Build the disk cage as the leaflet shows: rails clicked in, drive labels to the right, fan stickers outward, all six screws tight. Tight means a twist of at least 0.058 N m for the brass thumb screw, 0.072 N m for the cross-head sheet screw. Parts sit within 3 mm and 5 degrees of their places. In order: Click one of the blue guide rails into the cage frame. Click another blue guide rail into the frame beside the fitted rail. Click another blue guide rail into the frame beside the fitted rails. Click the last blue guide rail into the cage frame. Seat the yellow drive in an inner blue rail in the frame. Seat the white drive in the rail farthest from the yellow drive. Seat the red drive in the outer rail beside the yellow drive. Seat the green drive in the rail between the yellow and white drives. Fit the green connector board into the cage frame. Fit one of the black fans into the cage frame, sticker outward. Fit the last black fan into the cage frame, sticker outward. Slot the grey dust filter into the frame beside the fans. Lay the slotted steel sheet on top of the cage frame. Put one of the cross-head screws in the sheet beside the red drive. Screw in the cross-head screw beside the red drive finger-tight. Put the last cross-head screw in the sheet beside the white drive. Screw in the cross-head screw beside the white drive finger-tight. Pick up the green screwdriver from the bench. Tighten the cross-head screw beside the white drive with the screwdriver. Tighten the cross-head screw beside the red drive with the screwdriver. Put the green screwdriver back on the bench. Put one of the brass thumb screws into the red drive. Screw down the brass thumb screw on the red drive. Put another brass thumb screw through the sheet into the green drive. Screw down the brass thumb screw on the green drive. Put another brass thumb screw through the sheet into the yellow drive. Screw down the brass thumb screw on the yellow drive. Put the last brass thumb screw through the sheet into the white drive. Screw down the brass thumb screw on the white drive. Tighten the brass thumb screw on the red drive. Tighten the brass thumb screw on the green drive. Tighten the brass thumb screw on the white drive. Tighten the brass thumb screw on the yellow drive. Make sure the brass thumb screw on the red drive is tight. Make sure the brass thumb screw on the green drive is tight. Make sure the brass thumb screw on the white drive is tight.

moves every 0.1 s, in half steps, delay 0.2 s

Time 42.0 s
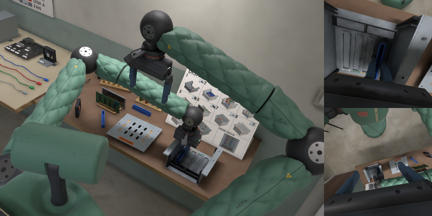C537 R511638447500600500417500555110e610621381 L562752496500600499414500551013e444665532

L498500498
L497500496
L497502496
hold
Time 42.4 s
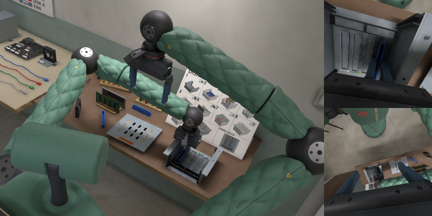C537 R511638447500600500417500555110e610621381 L562753496500600499414500551013e445666532

L500502498
L500502498
L500506498
L498510498
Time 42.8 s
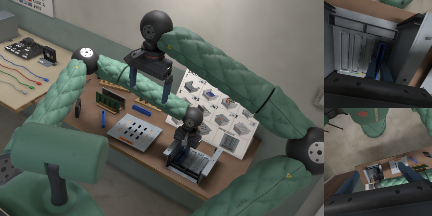C537 R511639447500600500417500555110e610621381 L562753496499600499414500551013e445666532

L498514498
L498520498
hold
hold
